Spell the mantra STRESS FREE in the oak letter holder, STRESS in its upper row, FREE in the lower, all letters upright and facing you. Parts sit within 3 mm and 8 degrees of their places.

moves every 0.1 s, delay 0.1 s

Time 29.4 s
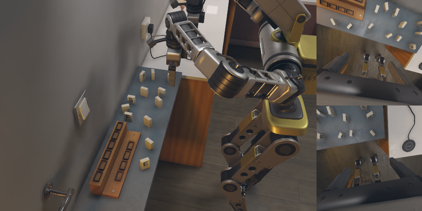C543 R541679546500600500516500599110e578636607 L520678482500600500515500599110e552632418

hold
B500500494
B500500479
L500500501 B500500461
R500500502 B500500451
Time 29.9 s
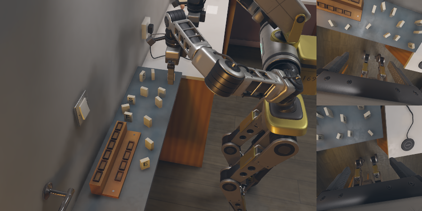C543 R543679550500600500519500598110e581636608 L519678486500600500519500598110e550632420

B500500453
L500500500 B500500467
B500500486
R500500498 L500500498
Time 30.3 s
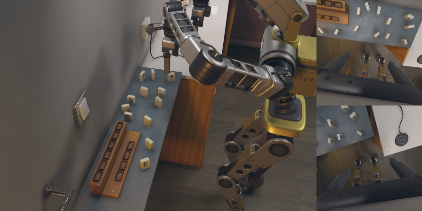C543 R549679561500600500531500595110e596636614 L518678501500600500531500595110e540632432

hold
hold
hold
hold
hold
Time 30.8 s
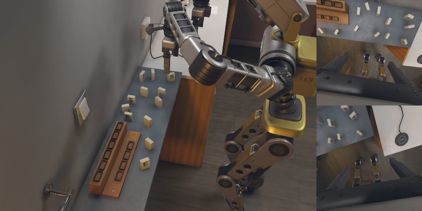C543 R549679560500600500531500595110e595636614 L518678500500600500531500595110e540632432

R507500505 L501504497500497497500
R517500511 L503510493501493492500
R531500520 L507518489503487485500
R543500527 L510524487504481479500
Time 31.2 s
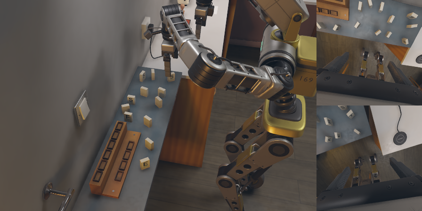C543 R554679563500600500531500595110e598636617 L519681498508600501524497597110e540634430

R549499532 L513527488505476475500
R548500531 L516526492505474474500
R536500523e540510516 L517524497506473474500e503523480
R523500515 L516521502506472474500e505521480
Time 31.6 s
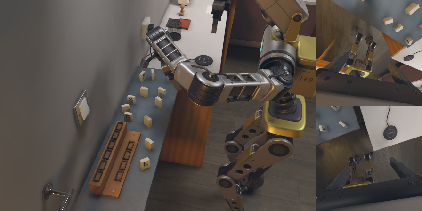C543 R573679576499600500531501595110e617642628 L525692493540590517485488598110e539644423

R511500507 L514517508506471475500
R504500502 L513513513505471475500
L512510518505470476500
L510507521504470476500
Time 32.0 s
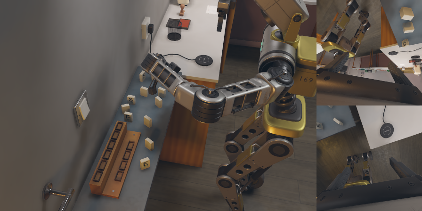C543 R578679579500600500531500595110e624644630 L532700499557565550436497577110e542656413

L507504524503470476500
L504502526502470476500e505509492
L503500528501471475500
L501498529501471475500
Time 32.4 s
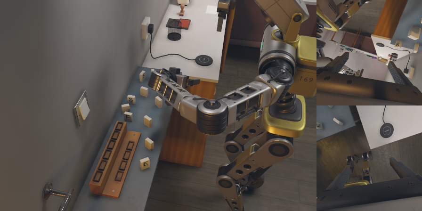C543 R578679579500600500531500595110e624643630 L534701510549544575413523543110e544660409

L499497530500471474500
L497496530499471474500
L496496529498472474500
L496495527498472474500
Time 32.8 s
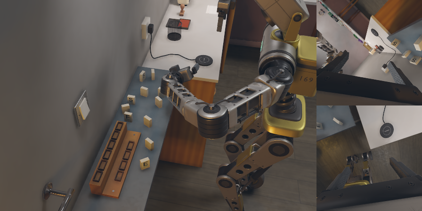C543 R578679579500600500531500595110e624643630 L533700521530531590416554509110e545663408

L495495526498472473500
L493497525498472473500
L492499523497472473500
L491499520497472473500
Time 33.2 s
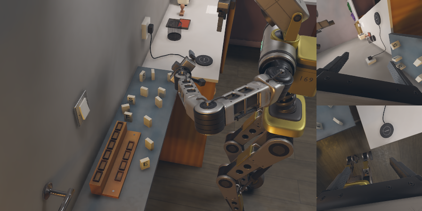C543 R578679579500600500531500595110e624643630 L531698533499529596453584474110e541661413

L489500518497472474500e488496520
L488501516497471475500e487498523
L487504514497470475500e486499526
L485505513497470476500e486499531
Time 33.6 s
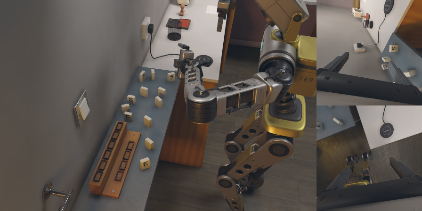C543 R578679579500600500531500595110e624643630 L526699541472539588503592461110e536659423

L483506513497470476500
L482507513497469477500
L483509514496469477500
L484511516496469477500
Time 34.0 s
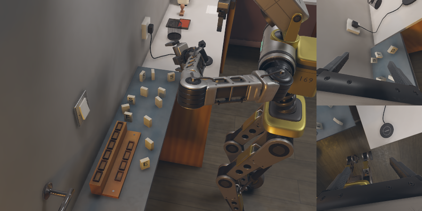C543 R578679578500600500531500595110e624643630 L519702546453556568551580469110e530658440

L487512518495470476500
L492513520495471475500
L499514522494472474500
L505516524493473473500e505502552
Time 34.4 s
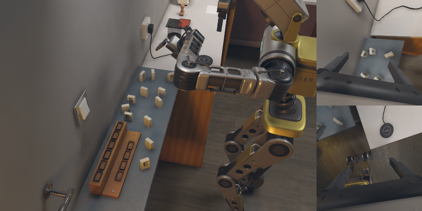C543 R578679579500600500531500595110e624643630 L515707555454579542585553494110e529658461

L510515525494477474500e508505548
L512513523495480476500e510507541
L510510517496486482500
L507505511498492489500
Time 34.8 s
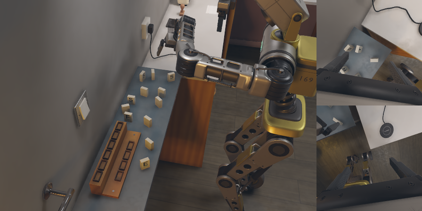C543 R578679579500600500531500595110e624643630 L520713565475594523596521518110e533661480

L504503504500496495500
hold
hold
hold
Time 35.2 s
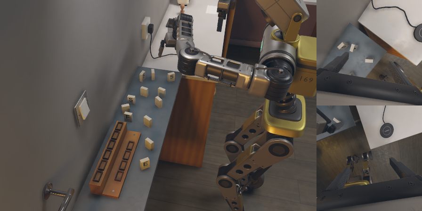C543 R578679579500600500531500595110e624643630 L521714566479595522596517521110e534662481

L499507496499498498460
L498516491499494495500
L498529488500489490512
L499537488501485486478
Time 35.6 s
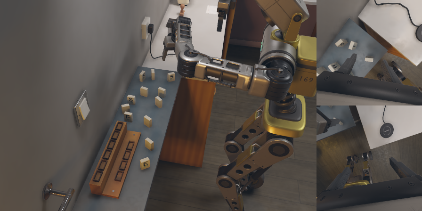C543 R578679579500600500531500595110e624643630 L520720563484597520595509530075e533666480

L500534492500489490500
L501524497500495496500
L501512500500499499500
L500504500
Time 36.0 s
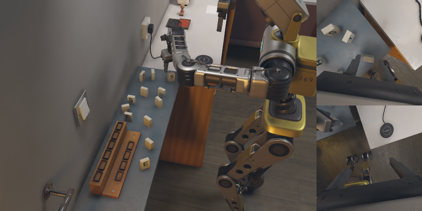C543 R578679579500600500531500595110e624643630 L521731561492598519592500540047e533673478

hold
L500500500
L500501500
L500505499
L500509499
L500513499
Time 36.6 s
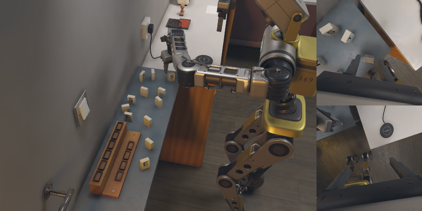C543 R578679579500600500531500595110e624643630 L521733560492598519592500539047e533674478

L500516500
L500514500e501504501
L500510500
L500506500
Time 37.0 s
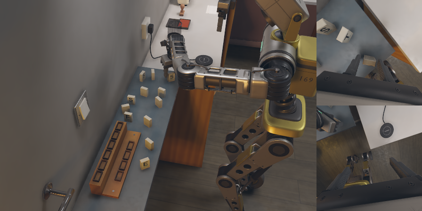C543 R578679579500600500531500595110e624643630 L520739560492598519592500539047e533676479

L500504500500500500476
hold
hold
hold
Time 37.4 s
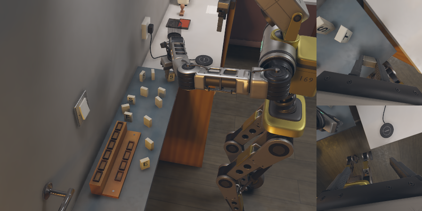C543 R578679579500600500531500595110e624643630 L520740560491598519592500539032e534677479

L500499500
L500492500
L498481497
L492469487500499500500
L485462474500497500500
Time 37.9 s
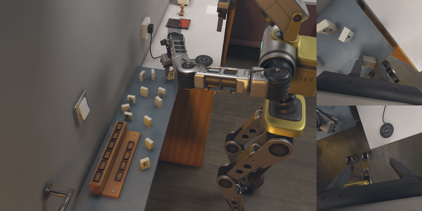C543 R578679579500600500531500595110e624643630 L519733558491598519592500540032e532673476

L477469459500492500500e490483461
L470481449500487499500e491487454
L467490444500483499500e495493451
L467495443499481500500e498495455
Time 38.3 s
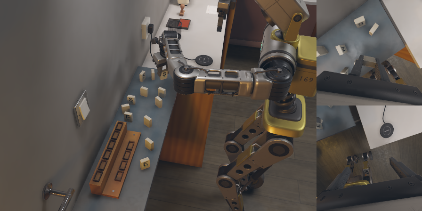C543 R578679579500600500531500595110e624644630 L507723538489598518583500555032e528668457

L467495443500480500500
L467497443500480500500
L466495443500480500500
L467496443499480500500
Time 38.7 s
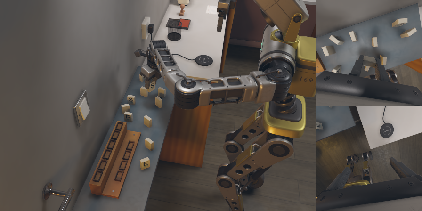C543 R578679579500600500531500595110e624644630 L495721516484598514566500575032e529667443

L467496443499480500500e508494469
L467496443500480500500
L467495443500480500500
L467496443500481500500
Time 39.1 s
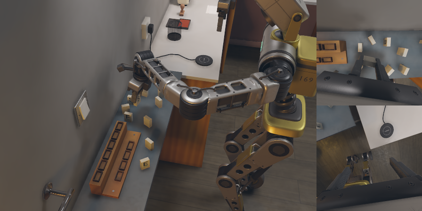C543 R578679579500600500531500595110e624643630 L479719488481598508538500593032e533665427

L468497445500485500500
L471500449499490500500
L479504463499495500500
L487507479
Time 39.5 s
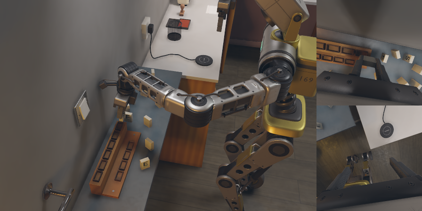C543 R578679578500600500531500595110e624643630 L467719468480598505522500598032e536666422

L494505492500499501500e501498498
hold
L500499500
hold
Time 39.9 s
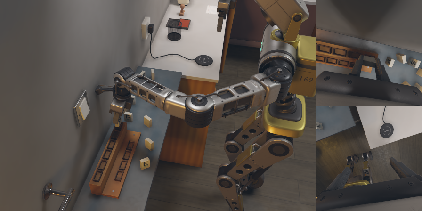C543 R578679579500600500531500595110e624643630 L465720465479598505521500598032e536666422

hold
L501503500
L501506500
L500506500
L500503500
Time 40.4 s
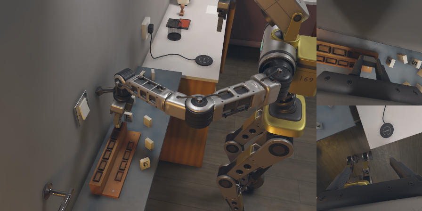C543 R578679579500600500531500595110e624643630 L465722465479598505521500598032e536666422

L500502500
L500502500
L500503500500500499500
L500504500
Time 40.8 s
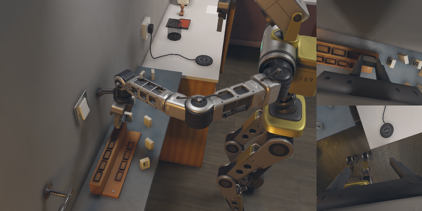C543 R578679579500600500531500595110e624643630 L465723465480598505521500598032e536667422

L500505500
L500503500
L500502500
hold
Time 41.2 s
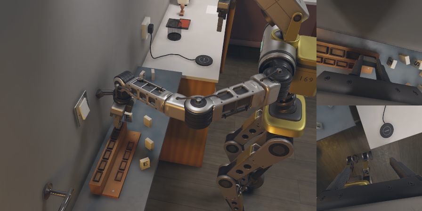C543 R578679579500600500531500595110e624643630 L465724465480598505521500598032e536668422

hold
L500500500500500500510
L500500500500500500507
hold
hold
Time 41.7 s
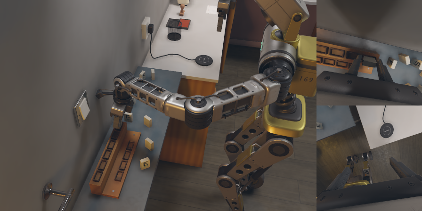C543 R578679579500600500531500595110e624643630 L465725465480598505521500598039e536668422

L500498500
L500490500
L500480501
L500471503500499501500
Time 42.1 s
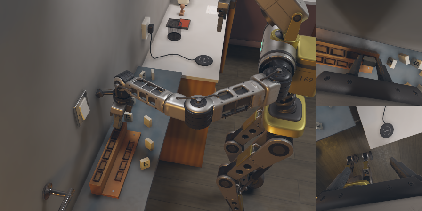C543 R578679579500600500531500595110e624643630 L465722465480598505521500598039e536666422

L500468507500496502490
L501484519500491504500
L502506533500486506500
L502523545500481508500e491506523
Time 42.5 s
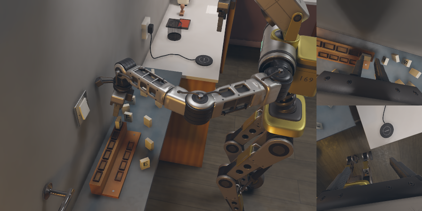C543 R578679578500600500531500595110e624643630 L466712469477597503514500599029e535663423

L502530551500477510500e489508533
L504531552500476511500
L504529548499478510500
L503522537499486506500
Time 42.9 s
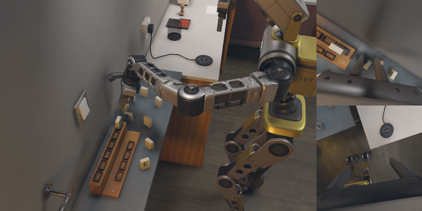C543 R578679579500600500531500595110e624643630 L467725492463592492479500598029e530669442

L502514524500493503500
L501507511
hold
hold
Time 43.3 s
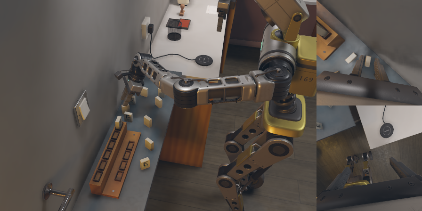C543 R578679579500600500531500595110e624643630 L468731501460591487469500595029e529671448

hold
L500505499
L500510499
L500515499
L500516500
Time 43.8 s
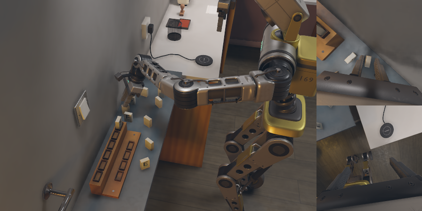C543 R578679579500600500531500595110e624643630 L468733501460591488470500595029e529673448

L500515500
L500512500
L500507500
L500504500500500500478
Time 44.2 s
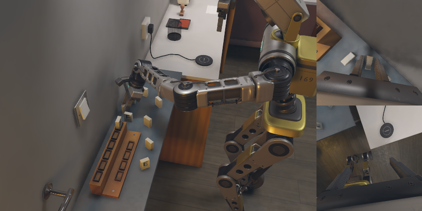C543 R578679579500600500531500595110e624643630 L468739501460591488470500595029e529676449

hold
hold
hold
L500499500
L500492500e499492499
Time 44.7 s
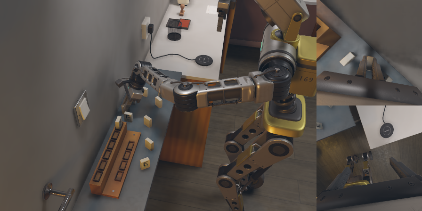C543 R578679579500600500531500595110e624643630 L468740501460591488470500595013e529676449

L500482499
L502469494500502500500
L505462488500506500500
L508467480500519500500
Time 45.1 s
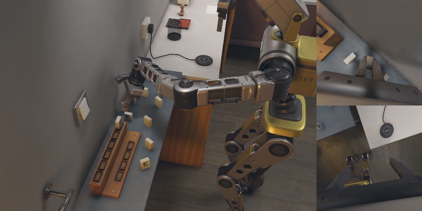C543 R578679579500600500531500595110e624643630 L468730499459591489472500596013e529669444

R500500500 L512480474499533500500
L514493470500542500500e519495441
L514502471500546499500e524498444
L513506471500546499500e524502454
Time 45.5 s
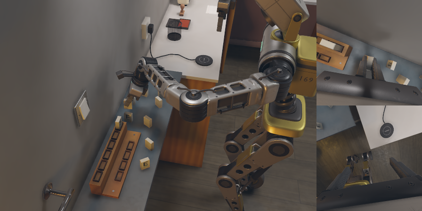C543 R578679579500600500531500595110e624643630 L473723488458590509522500598013e537667420

L512508472500545500500e522505464
L509507472500543500500
L507507472500542500500
L505507472500541501500
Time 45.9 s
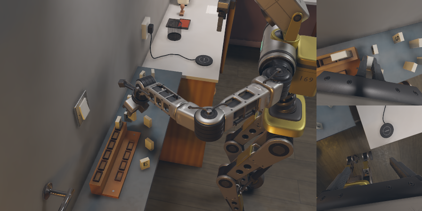C543 R578679579500600500531500595110e624643630 L478726476473591533576499565013e545669407

L504508472499541501500
L502508471499541500500
L499508467500540500500
L497509465500537500500
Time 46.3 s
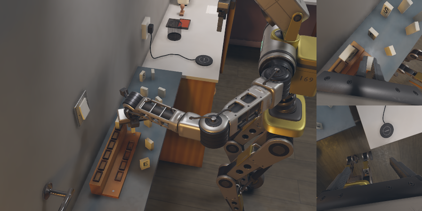C543 R578679579500600500531500595110e624643630 L479729463496591542599499510013e545672408

L497508469500526501500
L497505478499513501500
L498503488
hold
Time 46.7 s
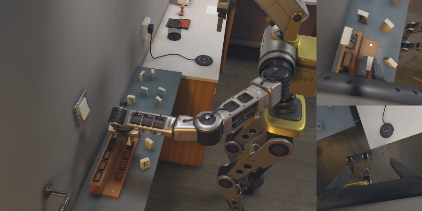C543 R578679579500600500531500595110e624643630 L478732452509590542598500480013e543674411

L500501499500500500500
L500500500
hold
L501501501
